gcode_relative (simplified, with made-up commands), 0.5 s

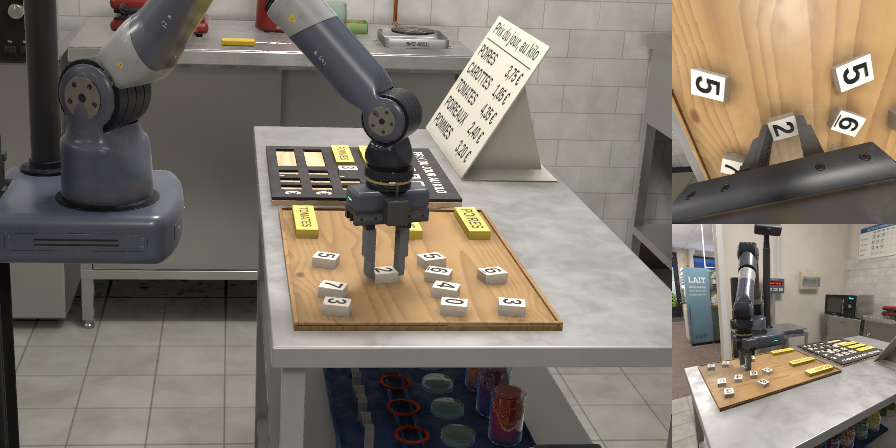R 480 -229 29, 0 0 -100, 97 22 0, 35. Base. Camera 267 -1739 594, 9 95 -31, 100 -8 4

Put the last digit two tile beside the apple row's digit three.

G91 G1 X-0.4 Y28.0 Z34.2 A0.0 B0.1 C-0.5 S25.8
